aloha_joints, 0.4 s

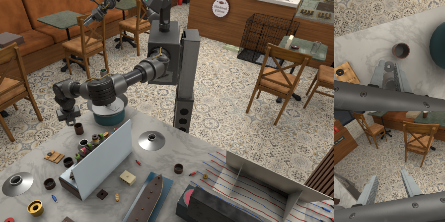R joints 141 39 -113 125 -59 -15 -17, 574 -196 470, 79 20 -58, 25 -97 0, 50. L joints 101 58 -116 95 -58 11 -113, 539 411 127, 14 -24 -96, -87 -49 0, 21. Torso joints 754. Base. Camera 36 1354 1036, -2 -77 -64, -100 -2 5
[1.763, 1.021, -2.028, 1.654, -1.012, 0.191, -1.970, 0.19, 2.452, 0.675, -1.968, 2.186, -1.024, -0.257, -0.305, 0.46, 0.754, 0.000, 0.000, 0.000]

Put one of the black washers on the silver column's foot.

[1.820, 0.968, -2.011, 1.844, -0.991, 0.330, -2.190, 0.16, 2.453, 0.676, -1.968, 2.185, -1.023, -0.255, -0.307, 0.46, 0.754, 0.000, 0.000, 0.000]
